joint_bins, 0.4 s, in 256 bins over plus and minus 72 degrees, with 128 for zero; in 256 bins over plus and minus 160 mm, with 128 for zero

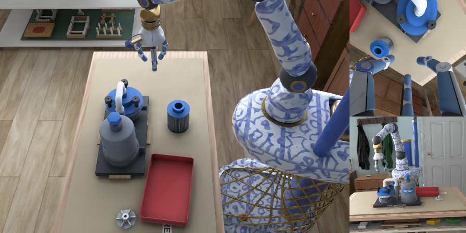R joints -1 26 -8 89 4 65 61, 547 -37 1071, 0 0 -100, 37 -93 0, 52, tips 0 -40 147, 27 15 147, -27 16 147. Torso joints 582. Base. Camera 268 817 1874, 14 -60 -78, -97 -23 0

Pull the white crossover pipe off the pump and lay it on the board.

112 147 115 98 138 141 206 28 128 136 126 120 123 125 137 123 125 128 128 128 128
